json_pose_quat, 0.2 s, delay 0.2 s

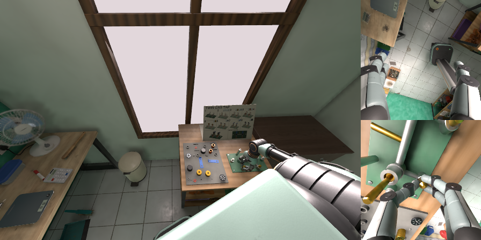R 247 -579 52, -6 0 -100, -100 -7 6, 3, tips 0 -10 145, 12 9 146, -12 12 146. L 389 452 521, 1 -1 -100, 0 -100 1, 126, tips 0 75 145, 12 -74 147, -12 -74 147. Base. Head -26 46. Camera 125 -36 862, 63 -30 -72, -43 -90 0
{"right": {"position": [0.247, -0.579, 0.052], "rotation": [0.020, 0.732, -0.681, -0.021], "gripper": 0.003, "thumb": [0.000, -0.010, 0.145], "index": [0.012, 0.009, 0.146], "middle": [-0.012, 0.012, 0.146]}, "left": {"position": [0.389, 0.452, 0.521], "rotation": [0.003, 1.000, 0.000, 0.006], "gripper": 0.126, "thumb": [0.000, 0.075, 0.145], "index": [0.012, -0.074, 0.147], "middle": [-0.012, -0.074, 0.147]}, "base": [0.000, 0.000, 0.000], "head": [-0.449, 0.801]}

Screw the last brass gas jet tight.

{"right": {"position": [0.245, -0.577, 0.052], "rotation": [0.024, 0.846, -0.532, -0.018], "gripper": 0.013, "thumb": [0.000, -0.016, 0.146], "index": [0.012, 0.015, 0.146], "middle": [-0.012, 0.018, 0.146]}, "left": {"rotation": [0.004, 1.000, 0.000, 0.007]}}
